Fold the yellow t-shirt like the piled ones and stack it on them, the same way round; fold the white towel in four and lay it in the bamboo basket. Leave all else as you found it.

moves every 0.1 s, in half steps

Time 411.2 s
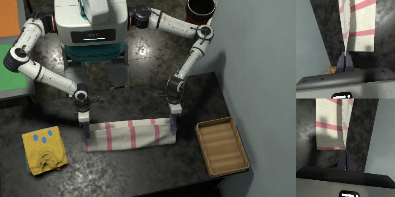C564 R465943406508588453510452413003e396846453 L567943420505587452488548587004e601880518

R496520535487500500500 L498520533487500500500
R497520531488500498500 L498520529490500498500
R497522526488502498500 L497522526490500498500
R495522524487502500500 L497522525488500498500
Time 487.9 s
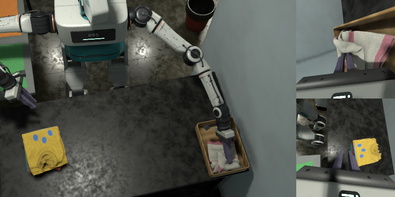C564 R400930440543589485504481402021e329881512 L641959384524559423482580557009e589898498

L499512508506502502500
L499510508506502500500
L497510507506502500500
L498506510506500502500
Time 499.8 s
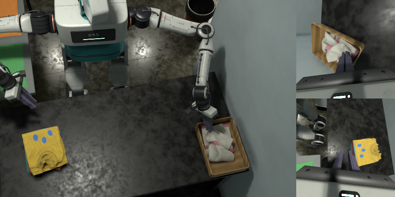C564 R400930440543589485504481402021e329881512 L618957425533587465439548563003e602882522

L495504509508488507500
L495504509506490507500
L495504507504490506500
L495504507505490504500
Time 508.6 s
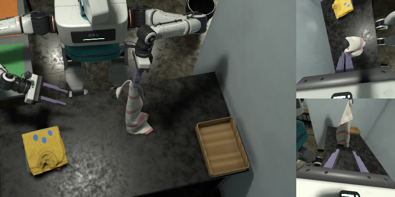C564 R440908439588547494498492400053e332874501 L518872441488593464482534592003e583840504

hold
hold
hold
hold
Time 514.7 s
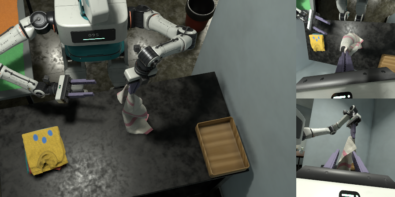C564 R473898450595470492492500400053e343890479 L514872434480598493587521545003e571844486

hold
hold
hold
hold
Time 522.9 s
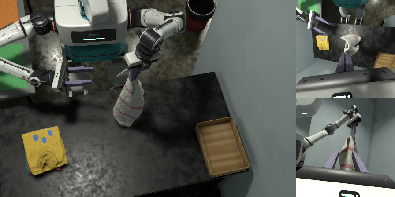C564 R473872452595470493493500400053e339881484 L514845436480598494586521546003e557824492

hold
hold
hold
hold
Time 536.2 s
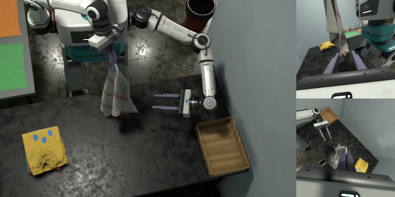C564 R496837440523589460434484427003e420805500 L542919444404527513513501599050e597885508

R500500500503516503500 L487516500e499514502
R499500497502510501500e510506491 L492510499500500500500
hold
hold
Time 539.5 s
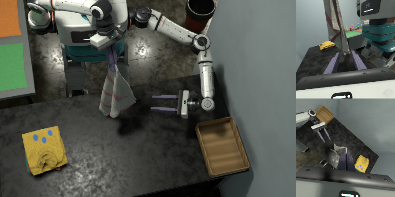C564 R496837440518590460429484432003e422807498 L541922444404526512513500599050e597887508

hold
hold
hold
hold
hold
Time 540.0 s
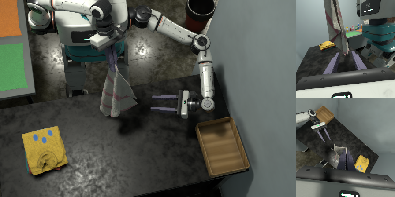C564 R496837440518590460429484432003e422807498 L541922444404526512513500599050e597887508

L496506505502496501500
L490510509503492499497
L487512512501490498500
L483514511501490498500e511504538
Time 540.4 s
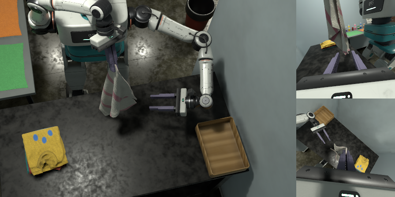C564 R496837440518590460429484432003e422807498 L538924446404527507507499600050e599887513

L479514511501490498500e509514538
L477514511501490498500
L476514508501490498496
L474514505501490498500
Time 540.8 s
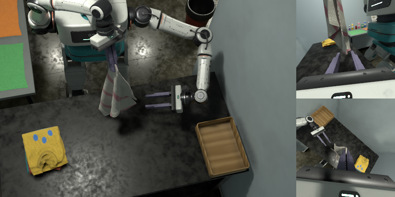C564 R496837440518590460429484432003e422807498 L533927448404529500499499600043e600889520

L473514503501490498500
L475512499501490498500
L477510500
L480508501
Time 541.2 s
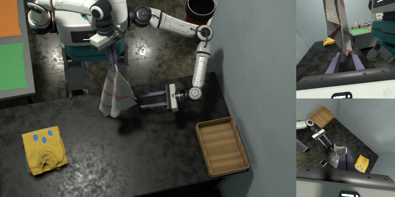C564 R496837440518590460429484432003e422807498 L528929448405529494494498600043e601889523

L475508499
L469508497
L467510496
L468510499
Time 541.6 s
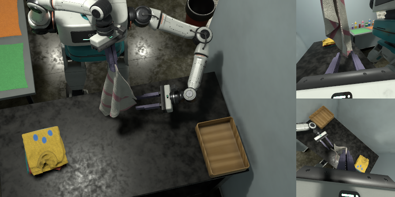C564 R496837440518590460429484432003e422807498 L522931448405529495494498600043e601890522

L470510500
L475508499500498500500
L479506499
L484504498
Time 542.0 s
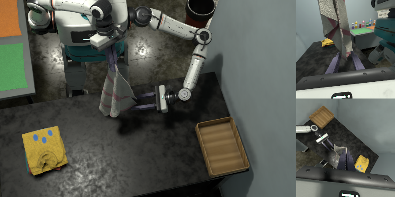C564 R496837440518590460429484432003e422807498 L515933447405529494493498600043e600891521

L490504498
hold
L498500499
hold
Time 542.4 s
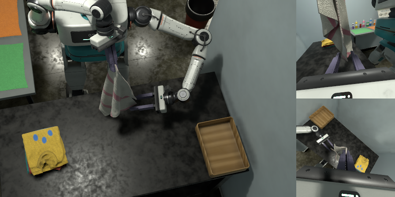C564 R496837440518590460429484432003e422807498 L514934447405529494493498600043e600892520

L500500500
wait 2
L500500500500500500486
hold
L497500501
hold
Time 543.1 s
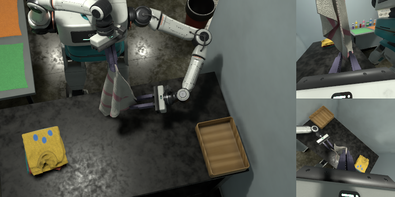C564 R496837440518590460429484432003e422807498 L514934447405529494493498600029e600892520

L499500502500500500484
hold
hold
L498500499500500500494
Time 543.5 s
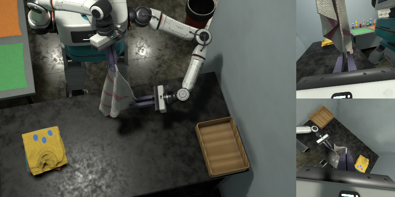C564 R496837440518590460429484432003e422807498 L514934447405529494493498600005e600892520

L498500499500500500494
hold
hold
hold
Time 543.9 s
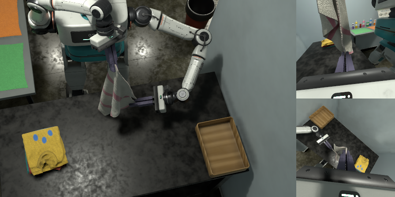C564 R496837440518590460429484432003e422807498 L514934447405529494493498600005e600892520

hold
hold
hold
hold
hold
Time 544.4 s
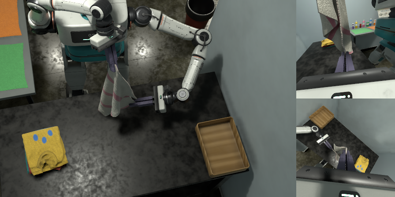C564 R496837440518590460429484432003e422807498 L514934447405529494493498600005e600892520

hold
hold
hold
hold
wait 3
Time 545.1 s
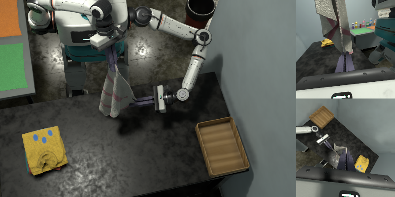C564 R496837440518590460429484432003e422807498 L514934447405529494493498600005e600892520

hold
hold
hold
hold
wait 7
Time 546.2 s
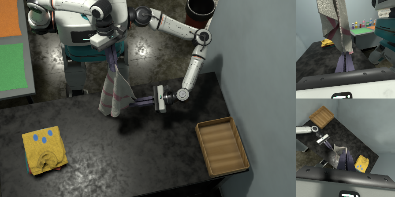C564 R496837440518590460429484432003e422807498 L514934447405529494493498600005e600892520

hold
hold
hold
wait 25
R494504500503508499500 L508494501501500496500
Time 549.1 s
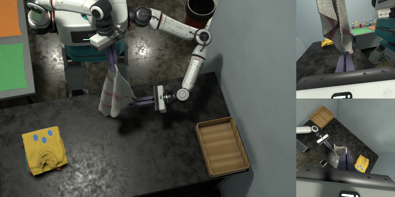C564 R496837440518590460429484432003e422807498 L514934447405529494493498600005e600892520

R487508500504514495500e488502491 L515490501501500492500
R485508499504516495500e482504485 L516490502499498491500
R484506498507516494500e484504481 L516492502500498489500
R484508498507518494500e483502483 L521490501500498489500
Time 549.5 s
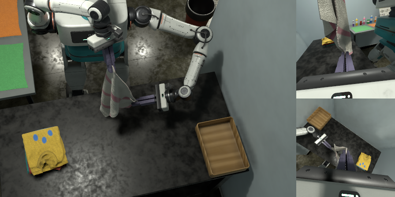C564 R493839440517591461421489439003e419807495 L517932448407536493492499600005e601889522

R484508496507520494500e485500490 L521490501500498489500
R484508498507520494500e486500497 L521492501500498489500
R482510497507520494500 L521490501500498489500
R480510497507522494500e481502493 L521488501498500489500
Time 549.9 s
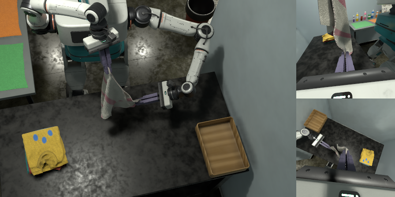C564 R490841440516591463414495450003e415807494 L522930448410543492490499600005e602886525

R482510497507522492500e480504486 L523488502499500487500
R482510497507522492500e480502490 L523488502500498487500
R482510497507524492500 L523486502500498487500
R482512497507524492500 L523486502499498485500
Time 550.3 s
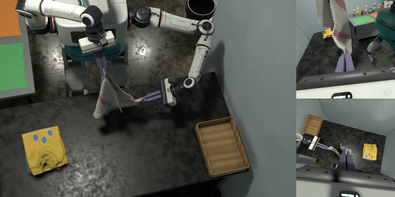C564 R485843439515593465405504468003e411807492 L527927448415552490489501599005e603883527

R480514497507524492500e482504491 L523486502499498485500
R480514497509526493500e478508483 L523484500499498487500
R482516497509526493500e481506489 L523484500499498487500
R482516497507526492500 L523482500499498485500
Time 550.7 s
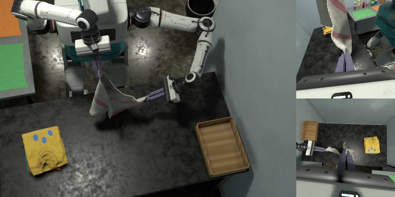C564 R481847438515594468402511487003e407808489 L532923449422561488488504599005e603881530

R481516499508526490500 L525482503499498485500
R481516499510526491500e478504492 L523482502499498485500
R482518497510526491500e478510483 L521480501499498485500
R482520496510526491500e478508490 L521480501499498485500
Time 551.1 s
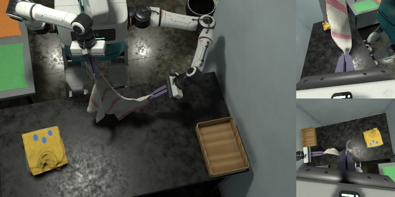C564 R478850438515595471402517505003e402809488 L537920449429569487487505599005e603879531

R482518497508528490500e480504497 L523480502499498485500
R484518498507528492500e481500499 L522478499500498483500
R484520498509528493500 L522478499500498483500
R486522497510528491500e479506492 L519478501499498485500
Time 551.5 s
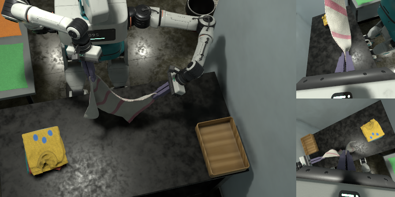C564 R473855437516595474407523529003e398810487 L542914449440578485486508599005e603878530

R485522499508526490500e475514486 L519476501499498485500
R485522499508526490500e478510490 L517476500499498485500
R488522498510528491500 L517476500499498485500
R489522500510528491500 L517476500499498485500
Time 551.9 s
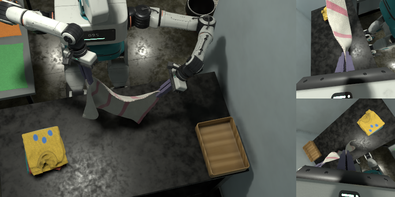C564 R471860437518596477416527546003e393812485 L546909449448584484485510598005e603876528

R487524500509526493500 L517476500499498485500
R488522498508526490500e479510492 L515474501500498483500
R490522498508526490500e476514485 L515474501500498483500
R490524498507526492500e480512490 L513476499499498485500
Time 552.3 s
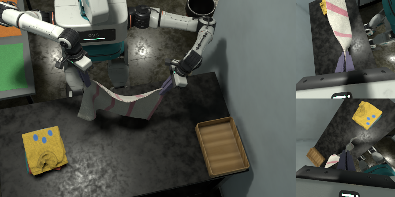C564 R468865437520596479429529564003e388814484 L550904449459590483485512598005e602874525

R492524499509526493500e485506499 L513476499499496487500
R494522500509526493500 L513476500499498487500
R494522500507524492500 L511476500499498485500
R494522500507524492500 L511476500499498485500
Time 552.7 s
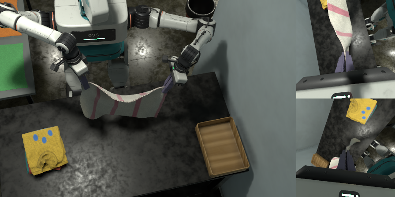C564 R466871436522596481447528580003e385815484 L553898449471594481485515598005e601871521

R494522500508524490500e481510493 L509476499499498487500
R496520500507522492500e480516486 L509476499500498487500
R496522500507522492500 L507478498500498487500
R496522499507522492500 L507480498499498487500
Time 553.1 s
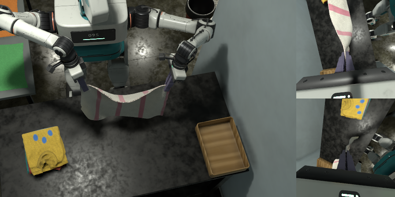C564 R465875436525595482461526588003e381817482 L555893449480596481485517597005e600868517

R496520499507520494500 L508478501499498487500
R497518501507520494500 L506478500500498489500
R497518501507520494500 L505480498500498489500
R498518499505518493500 L504482500500500489500
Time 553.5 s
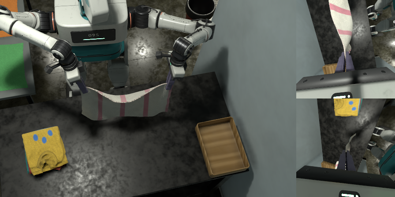C564 R464880436527595483479523595003e379818483 L556888449490597479485519597005e598865514

R498516499505516493500 L504482500499500491500
R496516500506516496500 L507482498499498491500e494478498
R494514500506514496500 L509486499499498491500
R496508500503508497500 L504492501
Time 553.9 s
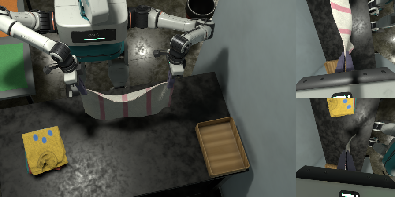C564 R464884436529594483491520598003e378818483 L558884449497598479485521597005e597861512

L500498500501500498500
hold
L500500500
hold
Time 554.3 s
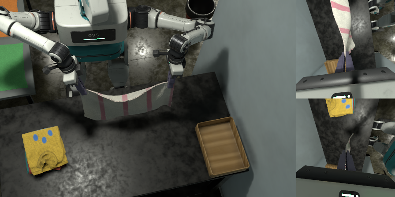C564 R463884436530594484492519598003e377818483 L558884449498598479486520597005e596861512

hold
hold
hold
hold
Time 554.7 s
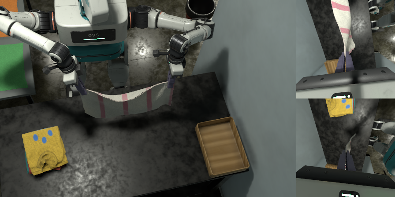C564 R463884436530594484492519598003e377818483 L558884449498598479486520597005e596861512

hold
hold
hold
hold
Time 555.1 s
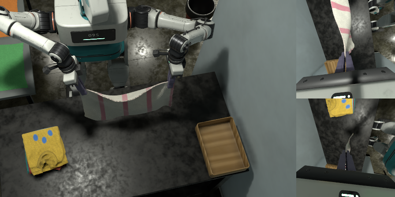C564 R463884436530594484492519598003e377818483 L558884449498598479486520597005e596861512

hold
hold
hold
hold
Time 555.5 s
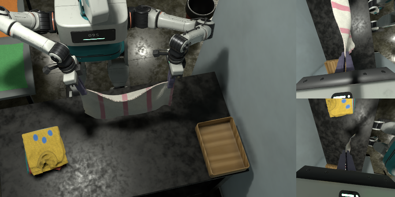C564 R463884436529594484492519598003e377818483 L558884449498598479486520597005e596861512

hold
hold
hold
hold
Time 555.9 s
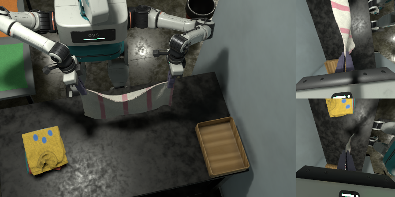C564 R463884436529594484492519598003e377818483 L558884449498598479486520597005e596861512

hold
hold
hold
hold
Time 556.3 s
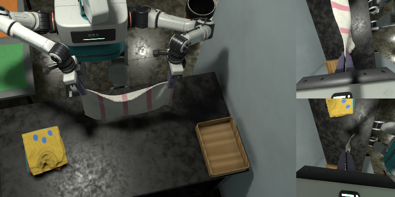C564 R463884436530594484492519598003e377818483 L558884449498598479486520597005e596861512

hold
hold
hold
R500510504506496502500 L504510508503500499500e503496510
R498522510512490502500 L506522513505502498500e504494517
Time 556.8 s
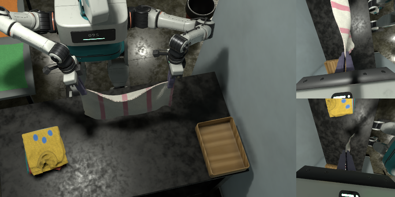C564 R463885437529595485491518598003e378819482 L558885449499598480486520597005e597860513

R496528511512492502500 L506526513505502498500
R495528509508498501500 L507528511506500500500
R495530507506500500500 L508530507508500501500
R499532502506500500500 L507532503508500501500
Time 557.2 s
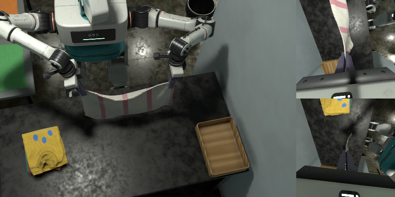C564 R463891439529596493487511599003e377821479 L560891452499599485487515598005e598862515

R500536496506500500500 L508534496506500500500
R500536489506500502500 L507536492506500500500
R501534485504500501500 L507534486506500500500
R501530479504500500500 L505532481506500500500
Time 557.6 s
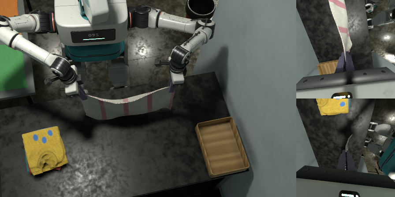C564 R463898437528596497487507599003e379824475 L561898451499599490486510599005e598864514

R502526473 L503526474506500502500
R504524467502500501500 L504522465504500501500
R506522462502502501500 L506522462503500499500
R505522459502502501500 L506522460503500499500
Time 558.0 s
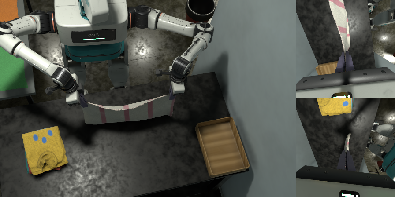C564 R463904430528596499487505599003e382828470 L562905443498600494486506599005e596865509

R505522459502500501500 L506522460e488500474
R506524462 L506524462502500501500e489498479
R505526463 L506526462
R506526462502500501500 L506526462
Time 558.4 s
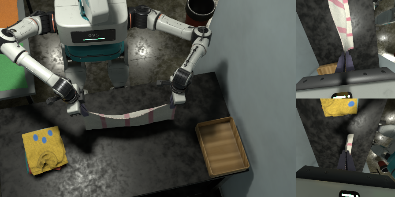C564 R464909422527596500487504599003e386832464 L563909435498600496486504599005e593865503

R506526462 L506528462500500500500
R505528463 L505528463
R505530463 L504530465
R504530465 L504530465
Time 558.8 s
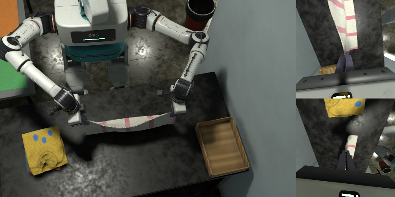C564 R466916412527596501487503599003e391837459 L564916426497600496486503599005e590867497

R504532465 L505532463
R504532465 L504530465
R504532467498500499500 L504532467
R504532467 L506532468498500499500
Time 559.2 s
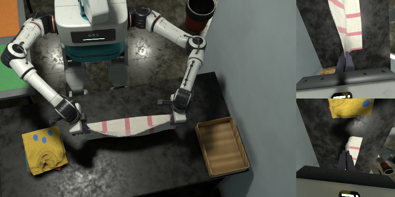C564 R467923405527596501487503599003e395843455 L566923418497600496486503599005e587870492

R504532467 L503532469496500499500
R505532470 L503530469
R504530472498500499500 L505532470
R504530472 L504530472498500499500
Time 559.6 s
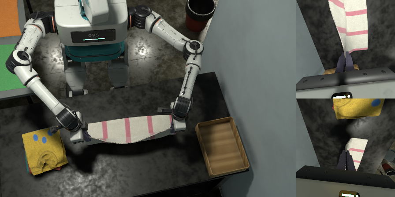C564 R468930399527596500487504599003e399849451 L566930412498600495487505599005e584873488

R503530474498502499500 L503530474496500500500
R503530474496502499500 L503530474496500500500
R503528474 L503530474494500498500
R503530475497500501500 L503528475494500498500
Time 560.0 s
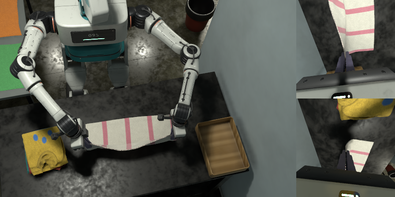C564 R468937392528596498487506599003e402855449 L567937405498600492487508599005e581876485

R502528477496500500500 L504526478496500500500
R503526480 L504526478496500500500
R503526482496500499500 L503526480494500498500
R503524482 L503524482494500498500
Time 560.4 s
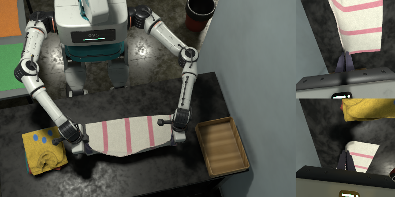C564 R469943388528596496487508599003e405860448 L568943401498599489487511599005e579878483

R503522482498500499500 L502522484496500500500
R502518484496500500500 L502518484496500500500
R501512492 L501512492
L501504498
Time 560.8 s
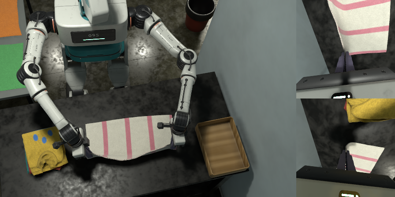C564 R469947384528596493487511599003e407864447 L568947398499599486487514598005e578880482

hold
hold
hold
hold
